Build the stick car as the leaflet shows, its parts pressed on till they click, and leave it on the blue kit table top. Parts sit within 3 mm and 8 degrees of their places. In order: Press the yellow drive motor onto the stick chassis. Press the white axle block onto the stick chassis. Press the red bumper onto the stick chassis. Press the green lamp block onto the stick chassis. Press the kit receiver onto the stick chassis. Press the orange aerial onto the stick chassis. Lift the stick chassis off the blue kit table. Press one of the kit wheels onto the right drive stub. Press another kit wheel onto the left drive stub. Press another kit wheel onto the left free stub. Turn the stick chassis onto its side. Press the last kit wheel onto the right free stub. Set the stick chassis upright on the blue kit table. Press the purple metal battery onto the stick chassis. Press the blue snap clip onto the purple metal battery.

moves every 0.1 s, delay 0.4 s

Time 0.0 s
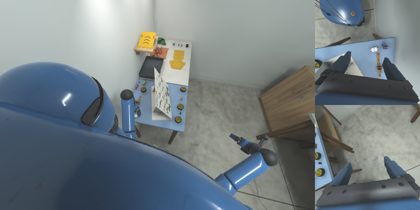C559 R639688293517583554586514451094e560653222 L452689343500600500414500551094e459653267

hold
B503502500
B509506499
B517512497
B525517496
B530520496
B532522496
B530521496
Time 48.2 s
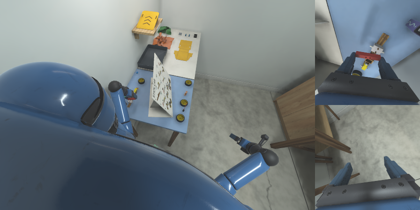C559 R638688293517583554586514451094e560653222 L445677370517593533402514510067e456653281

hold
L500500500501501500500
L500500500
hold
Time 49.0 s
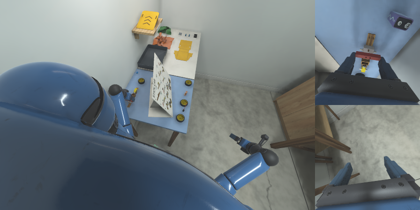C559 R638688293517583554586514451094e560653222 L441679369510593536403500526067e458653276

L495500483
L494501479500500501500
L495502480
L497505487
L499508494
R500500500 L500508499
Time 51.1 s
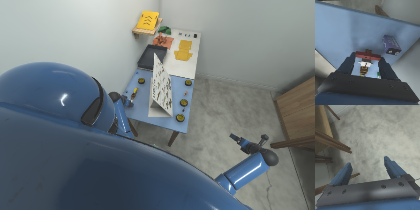C559 R638688293517583554586514451094e560653222 L439684360509593537403499526067e461653267

L500519500
hold
hold
L500506501
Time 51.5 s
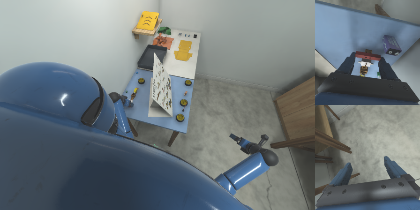C559 R638689293517583554586515451094e560653223 L438685360509592538403499526067e461653267

L500498501497500500500
L500496502496500500500
L500495502495500501500
L501496499
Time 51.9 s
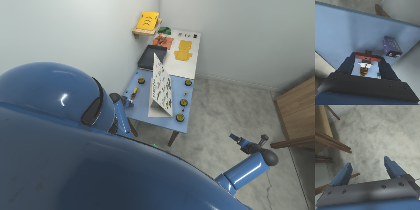C559 R638689293517583554586515451094e560653223 L438686360509592538403499526067e461653267

hold
L500499500
hold
hold
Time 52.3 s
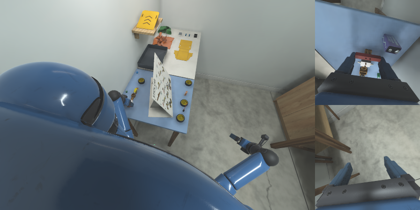C559 R639688292517583553586514451094e561653222 L439684359508594532403500526067e460653269

hold
L500501500497501501500
L500502500495501502500
L499503500496501501500
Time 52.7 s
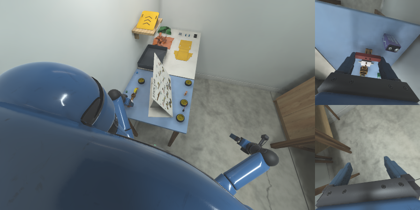C559 R638688293517583554586514451094e560653222 L439684360508595532403500526067e460653270

L499503500
L500502500
L500502499
hold
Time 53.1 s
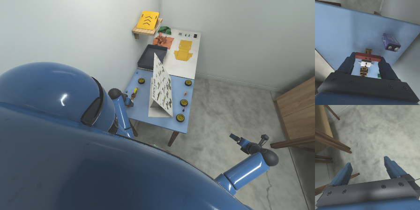C559 R638688293517583554586514451094e560653222 L439684360507596527404499527067e459653272

L500502500
hold
L500502500
L500503500
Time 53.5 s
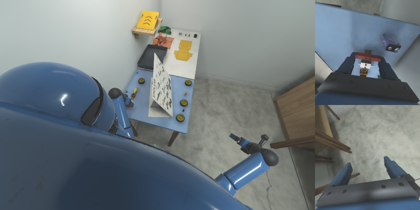C559 R638688293517583553586514451094e560653222 L439685360507596526404500527067e459653272

L500504500
hold
hold
L500501500
L501499500
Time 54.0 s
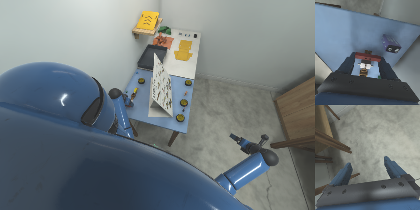C559 R638688293517583554586514451094e560653222 L439686360507596527404500527067e459653272

hold
L501499499
L500500499
hold
L500501500
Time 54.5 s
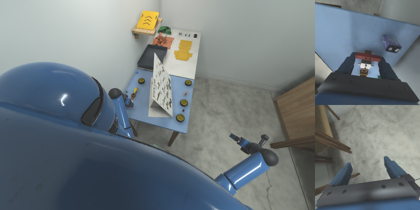C559 R638688293517583553586514451094e560653222 L439685359507596526404500527067e459653272

hold
hold
L500501501
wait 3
L500502501
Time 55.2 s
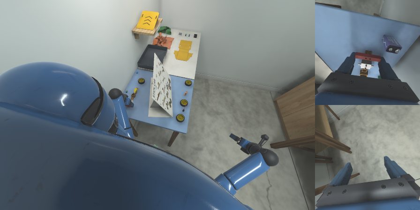C559 R638688293517583554586514451094e560653222 L439686359507596527404500527067e459653272

L500503500
L500504500
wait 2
L500502500
L500500500
hold
L501501501
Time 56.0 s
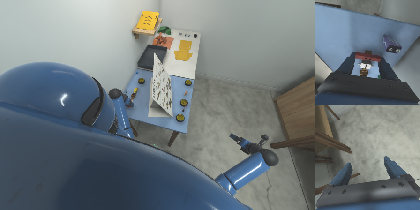C559 R638688293517583554586514451094e560653222 L439686360507596527404499527067e459653272

hold
hold
L500501501
hold
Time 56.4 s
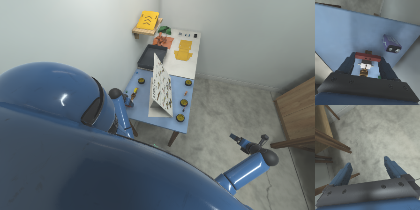C559 R638688293517583554586514451094e560653222 L439686360507596527404500527067e459653272

hold
L500501501
hold
L500501502
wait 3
L500500499
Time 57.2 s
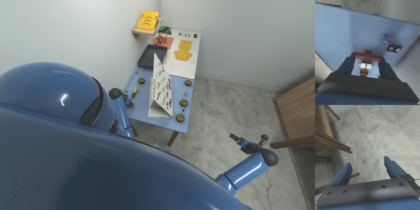C559 R638688293517583554586514451094e560653222 L439686360507596527404500527067e459653272

L500501499
L500502499
hold
hold
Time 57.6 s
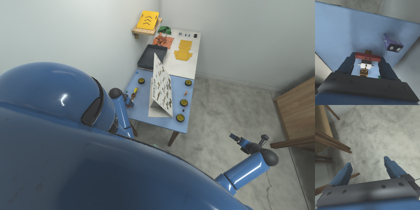C559 R638688293517583553586514451094e560653222 L439686360507596527404500527067e459653272

hold
L500502500
L500504500
L500505500
L500505500
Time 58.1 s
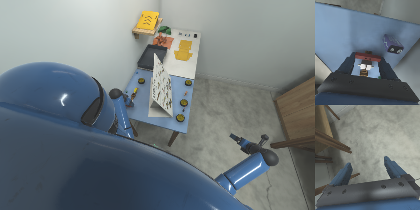C559 R638688293517583553586514451094e560653222 L439687360507596527404500527067e459653272

L500505500
L500507499
L500509499
L500511499
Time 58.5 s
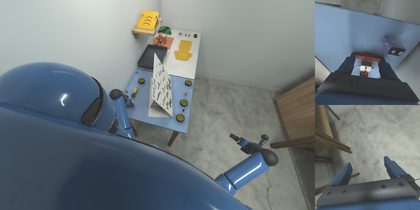C559 R638688293517583554586514451094e560653222 L439688360507596527404500527067e459653271

hold
hold
L500508499
L500505499
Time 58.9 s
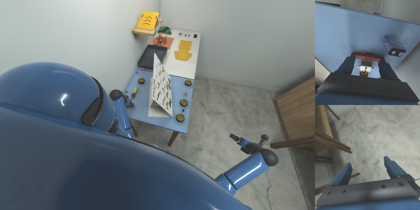C559 R638688293517583554586514451094e560653222 L439689361507596528404499527067e459654272

L500503499
L500501499499500500513
L500500499
hold
hold
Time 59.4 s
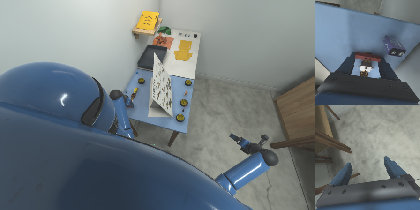C559 R638688293517583554586514451094e560653222 L439688360507596528404499527067e459653271

L500500500
hold
hold
hold
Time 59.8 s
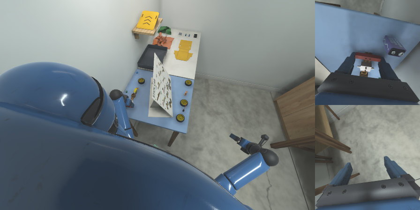C559 R638688293517583553586514451094e560653222 L439688360507596527404500527078e459653271

L500500500
L500499500
L500491500
L499482500499501501462
L498477502498507507500
L497477505495515515500
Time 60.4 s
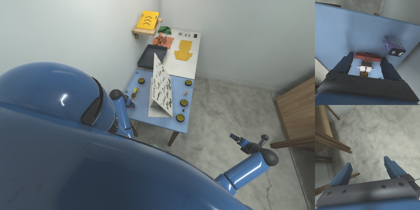C559 R638688293517583554586514451094e560653222 L439688360507596527404500527080e459653271

L496481513492523521500
L495486521490527526500
L495489526488529528500
L495490528487529528500
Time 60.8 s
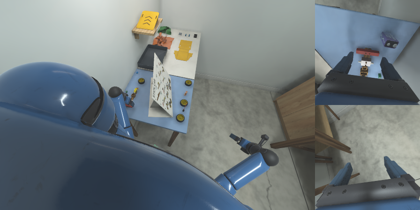C559 R638688293517583554586514451094e560653222 L439682360504597525405495532080e458653274

L494494527485528528500
L492498525483527528500
L491500525481525528500
L491501527481523527500
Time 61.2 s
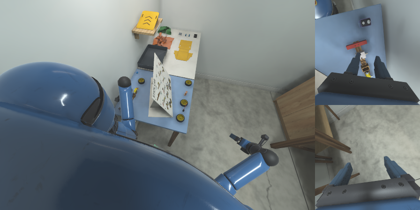C559 R638688293517583553586514451094e560653222 L436674370471595514437470572042e458651291

L492502529483520524500
L493502527486516519500
L494501521490512514500
L496500514493508509500
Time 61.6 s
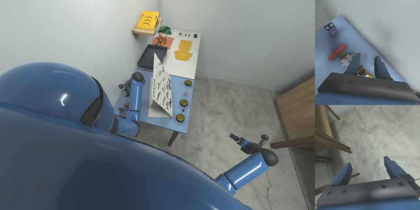C559 R638688293517583553586514451094e560653222 L433673380441580508478475594042e461649299

L498500508497504505500
L499501504499502502500
L499501501499501501500
L499500501
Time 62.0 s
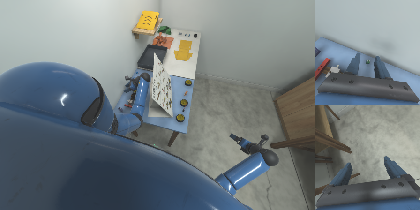C559 R638688292517583553586514451094e560653222 L430674392422561509508495600042e464646307

hold
L500500500500501500500
hold
L500499500
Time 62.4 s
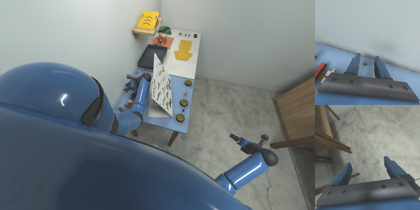C559 R638688293517583554586514451094e560653222 L430674394419558510512500599042e465645309

hold
hold
hold
L498507500500499500500
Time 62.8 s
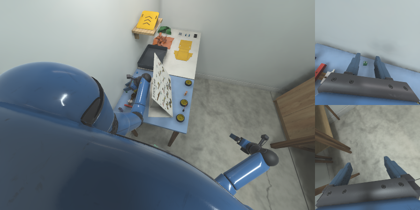C559 R638688293517583553586514451094e560653222 L430674394419557511513500599042e465645309

L495515499500497500500
L494518499500497500500
L494517500501498500500
L495514500
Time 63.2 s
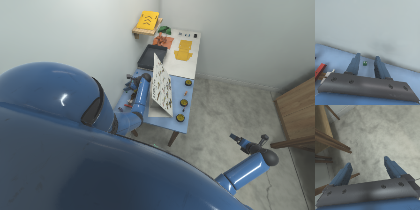C559 R638688293517583553586514451094e560653222 L430674394419557511513500599042e465645309

L497510499500499500500
L498507499
L499504500
L500502500
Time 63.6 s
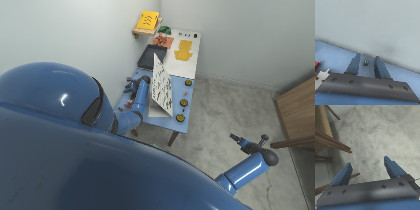C559 R638688293517583553586514451094e560653222 L427683394418557508509500600042e464645310

hold
L500500500
L500500500500500500460
L500500500500500500460
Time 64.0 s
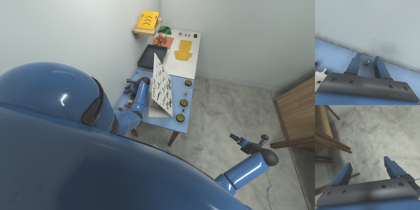C559 R638688293517583553586514451094e560653222 L426685394418557507509500600042e464645311

L500500500500500500460
hold
L499499499500500500468
hold
L500500500
hold
